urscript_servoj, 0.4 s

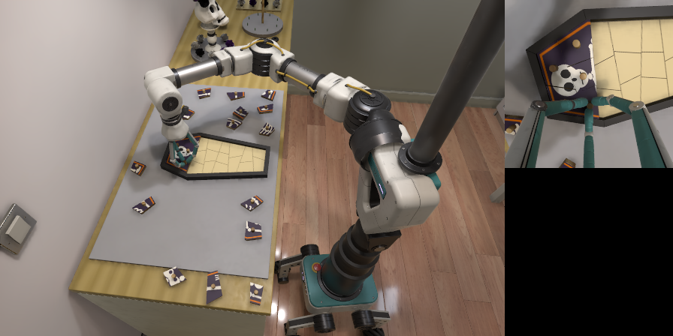R joints 93 54 -84 82 -92 94 80, 598 -300 44, 0 0 -100, -62 78 0, 9, tips 0 -9 199, 10 6 199, -11 6 199. Torso joints 291. Base. Camera 404 399 920, -4 -59 -80, -100 7 -1
servoj([1.6287, 0.9395, -1.4747, 1.4343, -1.6002, 1.6428, 1.3936])
rq_move(242)
set_thumb([0.000, -0.009, 0.199])
set_index([0.010, 0.006, 0.199])
set_middle([-0.011, 0.006, 0.199])
set_torso([0.291])
set_base([0.000, 0.000, 0.0000])

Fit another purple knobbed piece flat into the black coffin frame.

servoj([1.6538, 0.9101, -1.4660, 1.3807, -1.5937, 1.6727, 1.3971])
rq_move(223)
set_thumb([0.000, -0.017, 0.198])
set_index([0.015, 0.010, 0.199])
set_middle([-0.016, 0.010, 0.199])
